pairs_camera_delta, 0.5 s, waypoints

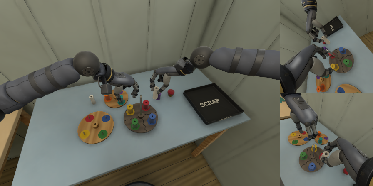R 74 -15 560, -27 81 53, -68 -55 49, 15, tips 16 32 124, 24 60 125, 6 62 125, -10 43 56, -22 41 51. L -54 16 534, 0 66 75, -87 36 -32, 44, tips 15 -17 124, 24 -76 125, 6 -76 125, -10 -40 66, -22 -39 59. Base. Head 0 48. Camera 630, 0 -67 -74

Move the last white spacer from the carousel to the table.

R: position x=+82 y=+42 z=+81 rotation rx=+0.1 ry=+0.1 rz=+0.0 grip=-14 thumb thumb_x=+0 thumb_y=+19 thumb_z=-7 index index_x=-2 index_y=-9 index_z=-3 middle middle_x=+0 middle_y=-9 middle_z=-4 ring ring_x=+0 ring_y=-1 ring_z=+0 little little_x=+1 little_y=-1 little_z=+1 | L: position x=+30 y=+51 z=+0 rotation rx=-0.2 ry=-0.1 rz=-0.1 grip=-1 thumb thumb_x=+0 thumb_y=+0 thumb_z=+0 index index_x=+0 index_y=+1 index_z=+0 middle middle_x=+0 middle_y=+0 middle_z=+0 ring ring_x=+0 ring_y=-1 ring_z=-1 little little_x=+0 little_y=+0 little_z=+0 | head pan=-0.3 tilt=-0.3
